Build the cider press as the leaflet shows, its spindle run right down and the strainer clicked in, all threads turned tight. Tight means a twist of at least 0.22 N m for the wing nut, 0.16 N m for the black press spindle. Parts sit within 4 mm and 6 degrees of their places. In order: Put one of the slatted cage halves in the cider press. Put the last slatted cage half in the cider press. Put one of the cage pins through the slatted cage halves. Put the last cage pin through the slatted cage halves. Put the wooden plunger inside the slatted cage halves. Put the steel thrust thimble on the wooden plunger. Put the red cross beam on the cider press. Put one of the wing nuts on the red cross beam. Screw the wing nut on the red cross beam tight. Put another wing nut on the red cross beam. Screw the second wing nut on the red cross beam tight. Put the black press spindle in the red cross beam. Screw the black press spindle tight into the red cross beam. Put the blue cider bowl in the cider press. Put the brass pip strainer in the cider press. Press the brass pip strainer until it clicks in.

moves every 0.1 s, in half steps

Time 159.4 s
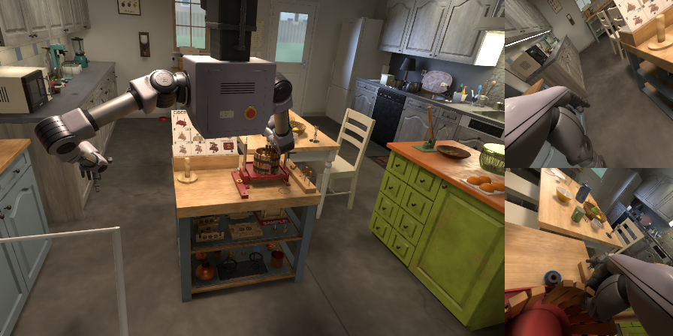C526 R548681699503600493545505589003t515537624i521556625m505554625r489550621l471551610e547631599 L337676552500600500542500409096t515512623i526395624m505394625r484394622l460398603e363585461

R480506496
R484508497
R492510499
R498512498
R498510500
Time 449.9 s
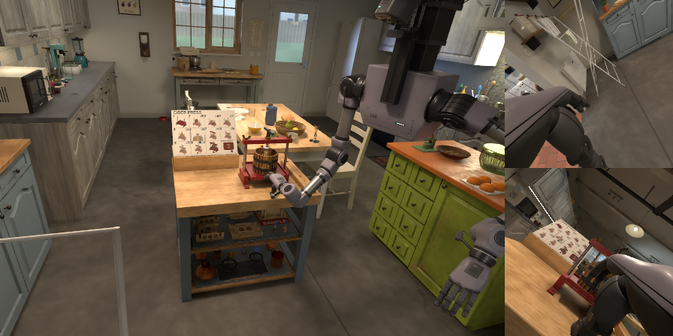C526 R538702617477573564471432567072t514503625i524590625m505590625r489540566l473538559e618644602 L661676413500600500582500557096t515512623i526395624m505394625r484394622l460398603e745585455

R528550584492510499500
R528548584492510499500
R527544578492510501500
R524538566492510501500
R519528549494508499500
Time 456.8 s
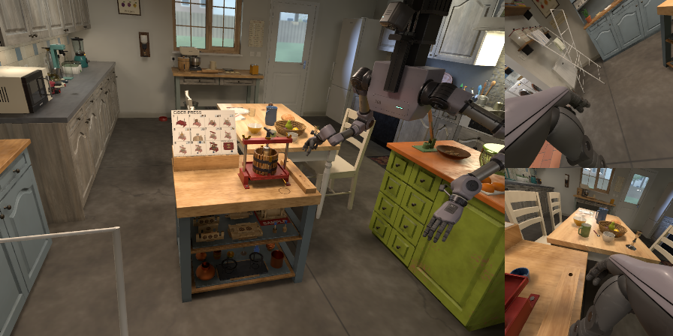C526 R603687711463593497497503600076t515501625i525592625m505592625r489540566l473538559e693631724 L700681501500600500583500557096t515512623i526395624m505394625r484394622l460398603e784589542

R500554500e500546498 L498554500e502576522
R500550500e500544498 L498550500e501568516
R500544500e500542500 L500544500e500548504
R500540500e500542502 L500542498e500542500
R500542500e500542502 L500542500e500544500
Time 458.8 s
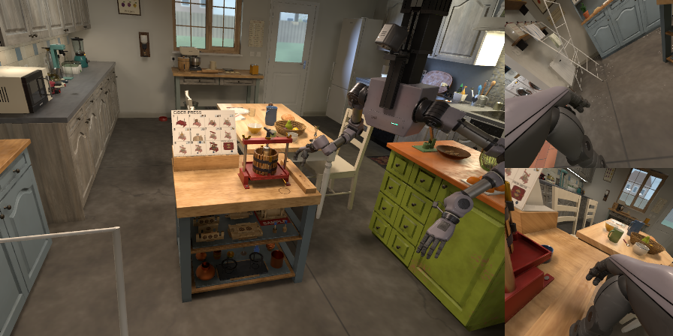C526 R592705713476597494455494589076t515501625i525592625m505592625r489540566l473538559e685649736 L700701501500600500582500557096t515512623i526395624m505394625r484394622l460398603e784610541

R428490509528422479500
R430490508528422479500
R431488510530424481500
R429488511532426481500
R425490511532428481500
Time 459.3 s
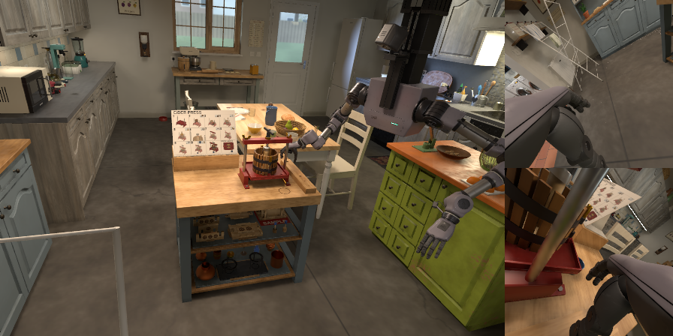C526 R574702716494599512407490536076t515501625i525592625m505592625r489540566l473538559e661637754 L700701501500600500582500557096t515512623i526395624m505394625r484394622l460398603e784610541

R419492514532428481500
R413496518526432481500
R409502518516440482500
R411512518501452484500
R417522516487464487500
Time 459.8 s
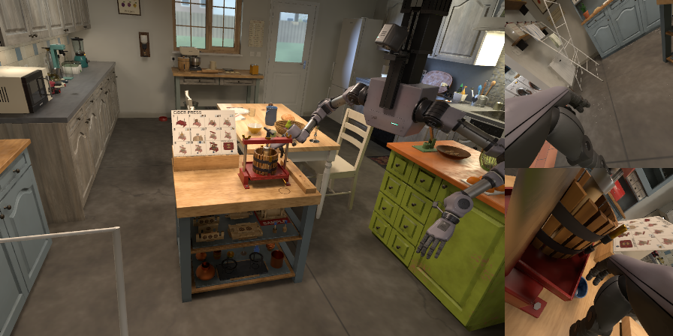C526 R551703721499597524402504481076t515501625i525592625m505592625r489540566l473538559e636622761 L699701501500600500582500557096t515512623i526395624m505394625r484394622l460398603e784610541

R435528512475480492500
R450532505468490497500
R470528501472498499500
R484520497480500502500
R492514499488500501500
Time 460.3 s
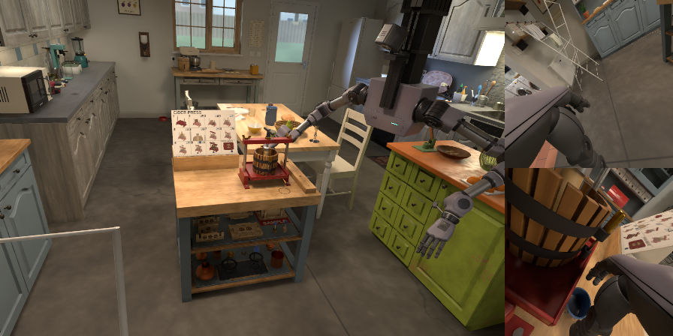C526 R541709721500600502404501473076t515501625i525592625m505592625r489540566l473538559e632625757 L699701501500600500582500557096t515512623i526395624m505394625r484394622l460398603e784610541

R496508498492502501500
hold
R500502498
hold
hold
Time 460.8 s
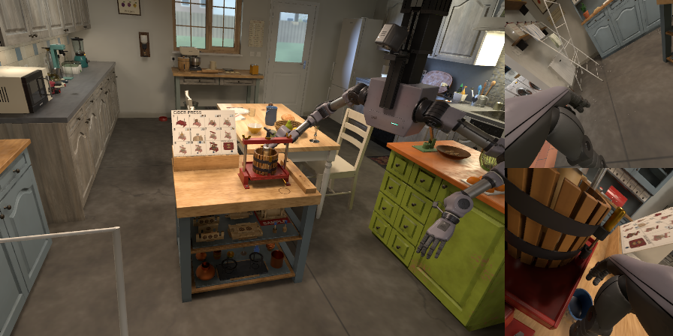C526 R541710721500600500403500474076t515501625i525592625m505592625r489540566l473538559e633627756 L700701501500600500582500557096t515512623i526395624m505394625r484394622l460398603e784610541

hold
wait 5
R500504500
R498510500
R498520502
R500530502
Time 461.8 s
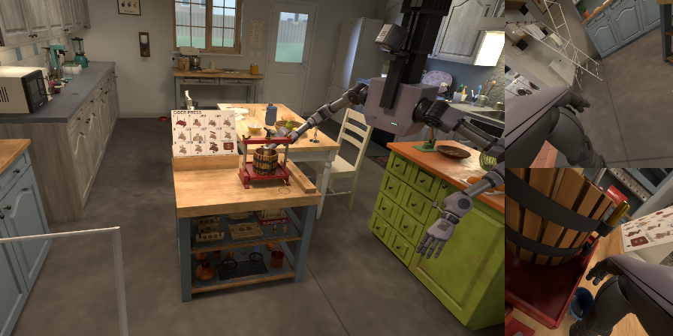C526 R541713721500600500403500474076t515501625i525592625m505592625r489540566l473538559e633630754 L699701501500600500582500557096t515512623i526395624m505394625r484394622l460398603e784610541

R500534502500498500500
R500534500
R500524500
R500514500
R500508502
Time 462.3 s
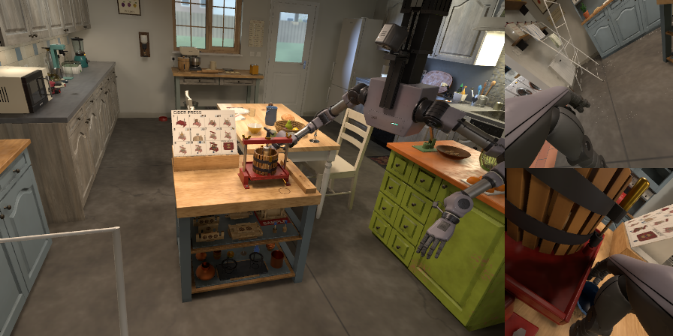C526 R541719721500600500404500473076t515501625i525592625m505592625r489540566l473538559e635637749 L700701501500600500582500557096t515512623i526395624m505394625r484394622l460398603e784610541

hold
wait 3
Rt500503500i500496500m500496500
Rt500504500i499494500m500495500
Rt500504500i499494500m500495500
Rt500504500i499494500m500495500
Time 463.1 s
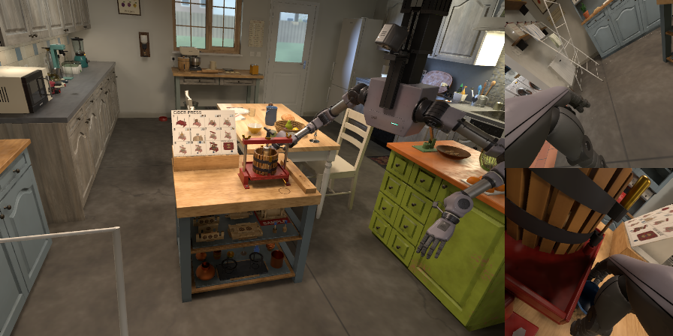C526 R541720721500600500404500473068t515504625i524587625m505588625r489540566l473538559e635637749 L700701501500600500582500557096t515512623i526395624m505394625r484394622l460398603e784610541

Rt500504500i499495500m500495500
Rt500504500i499495500m500495500
Rt500504500i499495500m500495500
Rt500504500i500495500m500495500
Rt500504500i500495500m500495500
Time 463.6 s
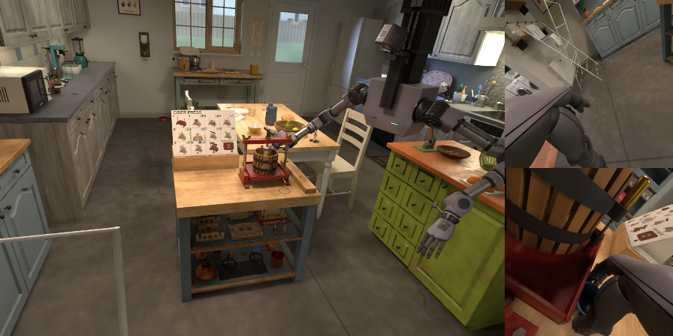C526 R541720721500600500404500473054t515510625i523579625m505580625r489540566l473538559e635637749 L700701501500600500582500557096t515512623i526395624m505394625r484394622l460398603e784610541

Rt500499500i500500501m500495500
Rt500504500i500499500m500498500
Rt500514499i500494499m500496499r500501498l500500498
Rt501523497i499490498m500492498r500500497
Rt501523496i499490498m500490497r500500497l500500497
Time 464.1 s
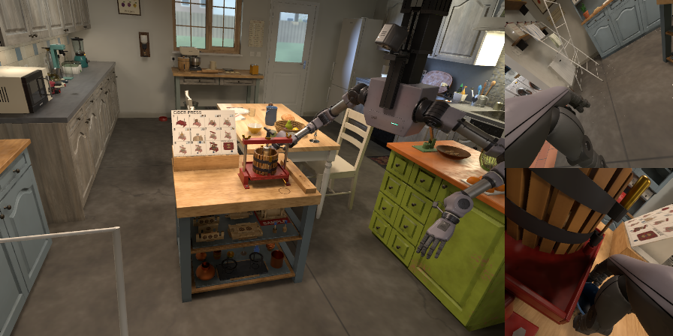C526 R541720721500600500404500473051t515512625i523577625m505578626r489540564l473538558e635637749 L700701501500600500582500557096t515512623i526395624m505394625r484394622l460398603e784610541

R500496500t502523496i499488498m500488497r500500497
R500490500r500500497l500500498
R500476504506498501500r500500497l500500498
R503458508514492501500r500500497l500500498
R511444509524484500500
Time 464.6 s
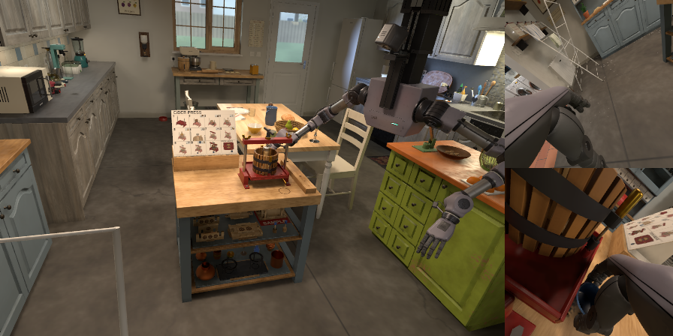C526 R541715722500600504404501471050t515513624i523577625m505578625r489540559l473538554e634633753 L700701501500600500582500557096t515512623i526395624m505394625r484394622l460398603e784610541

R519438510538476498500r500501497l500501498
R529442507550470497500
R540446498556466499500
R557452489556460499500t503523496r500501499l500501499
R573462483552456497500
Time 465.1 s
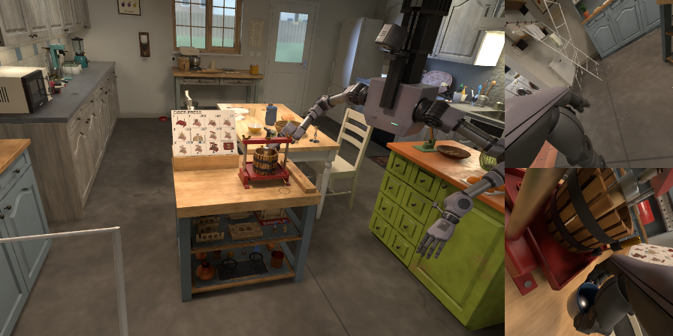C526 R550700724493589545415519450050t515513624i523577625m505578625r488541556l472539552e630615761 L699701501500600500582500557096t515512623i526395624m505394625r484394622l460398603e784610541

R588476476544456494500
R598492471531460491500
R605504464519464488500
R603512458507472485500
R585512446491482487500
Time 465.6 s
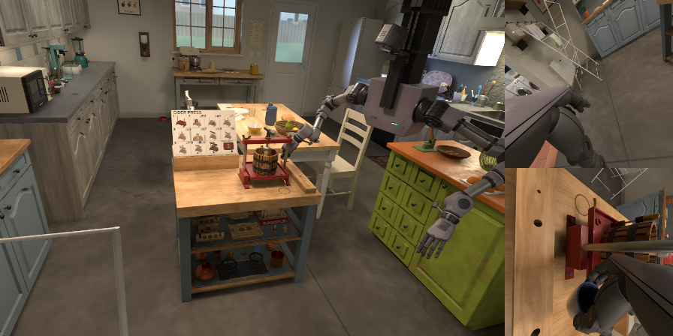C526 R575697716480576561439539431050t515513624i523577625m505578625r488542556l472540552e643618764 L700701501500600500582500557096t515512623i526395624m505394625r484394622l460398603e784610541

R568510429477492492500
R550508415467502495500
R531506403459512496500
R512504394455518496500
R500504392456520498500
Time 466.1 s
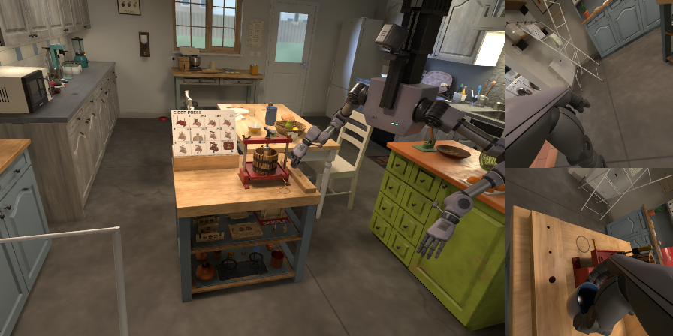C526 R586700692485592536438520424050t515513624i523577625m505578625r488542556l472540552e665641750 L700701501500600500582500557096t515512623i526395624m505394625r484394622l460398603e784610541

R496510396461518496500
R492516394463518493500
R485522399467514493500
R479530400471510493500
R473536402477506492500
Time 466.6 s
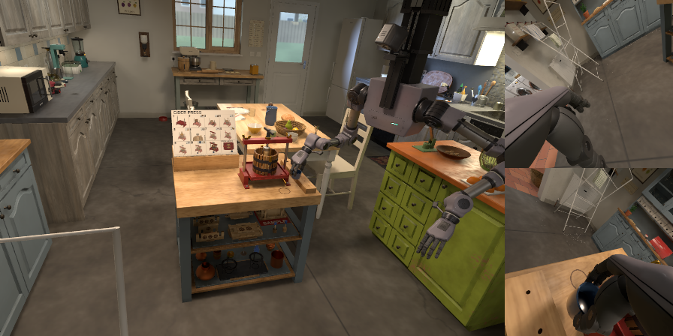C526 R584705664493599508428501431050t515513624i523577625m505578625r488542556l472540552e672661720 L700701501500600500582500557096t515512623i526395624m505394625r484394622l460398603e784610541

R467540403483504492500
R462540411489500493500
R459538421493496495500
R458532442498494496500
R462524463
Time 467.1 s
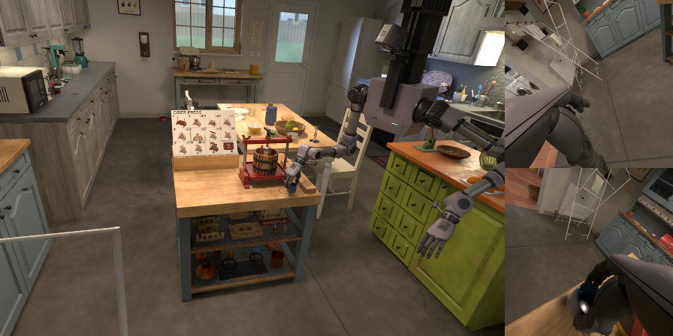C526 R574715642500600499428499430050t515513624i523577625m505578625r488542556l472540552e663668695 L700701501500600500582500557096t515512623i526395624m505394625r484394622l460398603e784610541

R474516482502498500500
R484510495502498500500
R490504501
hold
R498500500
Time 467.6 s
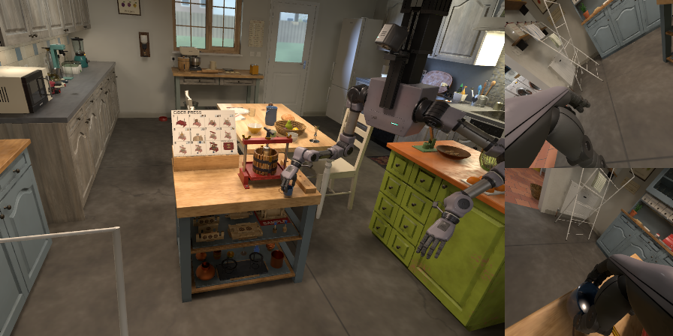C526 R569718640500600500429500429050t515513624i523577625m505578625r488542556l472540552e658668693 L700701501500600500582500557096t515512623i526395624m505394625r484394622l460398603e784610541

hold
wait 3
R498502502
R497504508
R494506517
R490504527
